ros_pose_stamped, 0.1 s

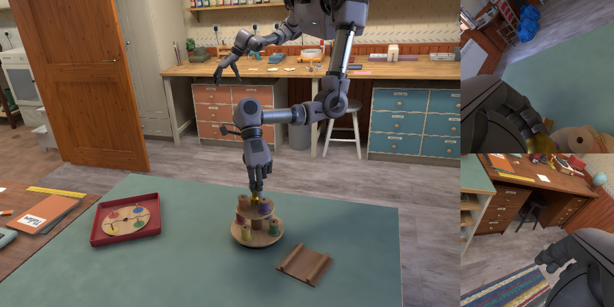R 350 -360 276, 0 0 -100, 100 0 0, 96, tips 15 -12 123, 26 105 124, 5 106 125, -16 106 122, -40 102 103. L 469 486 191, 1 1 -100, -7 -100 -2, 25, tips 15 -27 124, 22 -66 125, 5 -66 125, -12 -43 56, -28 -39 51. Base. Camera 691 1377 763, -16 -88 -45, -97 22 -9
right_pose: {position: {x: 0.3500, y: -0.3600, z: 0.2758}, orientation: {x: 0.707, y: 0.707, z: 0.000, w: 0.000}}
right_gripper: {position: 0.0960}
right_thumb: {thumb_x: 0.0150, thumb_y: -0.0121, thumb_z: 0.1231}
right_index: {index_x: 0.0259, index_y: 0.1054, index_z: 0.1244}
right_middle: {middle_x: 0.0050, middle_y: 0.1063, middle_z: 0.1253}
right_ring: {ring_x: -0.0161, ring_y: 0.1062, ring_z: 0.1217}
right_little: {little_x: -0.0397, little_y: 0.1020, little_z: 0.1032}
left_pose: {position: {x: 0.4689, y: 0.4863, z: 0.1905}, orientation: {x: -0.999, y: 0.034, z: -0.005, w: 0.007}}
left_gripper: {position: 0.0246}
left_thumb: {thumb_x: 0.0151, thumb_y: -0.0266, thumb_z: 0.1240}
left_index: {index_x: 0.0222, index_y: -0.0663, index_z: 0.1250}
left_middle: {middle_x: 0.0050, middle_y: -0.0660, middle_z: 0.1250}
left_ring: {ring_x: -0.0118, ring_y: -0.0429, ring_z: 0.0556}
left_little: {little_x: -0.0276, little_y: -0.0393, little_z: 0.0514}
base: {forward: 0.0000, left: 0.0000, turn_left: 0.000}

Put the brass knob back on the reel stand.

right_pose: {position: {x: 0.3501, y: -0.3602, z: 0.2756}, orientation: {x: 0.707, y: 0.707, z: 0.000, w: 0.000}}
left_pose: {position: {x: 0.4689, y: 0.4863, z: 0.1835}, orientation: {x: -0.992, y: 0.129, z: -0.006, w: 0.007}}
left_gripper: {position: 0.0099}
left_thumb: {thumb_x: 0.0168, thumb_y: -0.0452, thumb_z: 0.1187}
left_index: {index_x: 0.0212, index_y: -0.0557, index_z: 0.1221}
left_middle: {middle_x: 0.0050, middle_y: -0.0573, middle_z: 0.1219}
left_ring: {ring_x: -0.0116, ring_y: -0.0425, ring_z: 0.0560}
left_little: {little_x: -0.0273, little_y: -0.0394, little_z: 0.0514}
